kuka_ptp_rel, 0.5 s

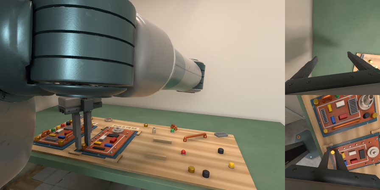R joints 80 25 -87 131 -98 95 49, 419 -61 37, 0 0 -100, 82 -57 0, 23. L joints 93 23 -89 46 -90 92 -152, 804 276 112, 0 0 -100, 8 -100 0, 128. Torso joints 664. Base. Camera -135 -332 328, 97 13 -20, 14 -99 3

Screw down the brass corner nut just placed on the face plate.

R: PTP_REL {A1 2.58, A2 0.10, A3 -2.65, A4 0.12, A5 0.64, A6 -2.70, A7 -59.64}
L: PTP_REL {A1 0.11, A2 -0.02, A3 0.02, A4 -0.05, A5 0.03, A6 0.12, A7 -0.03}
SET_torso({t1 -1.6})
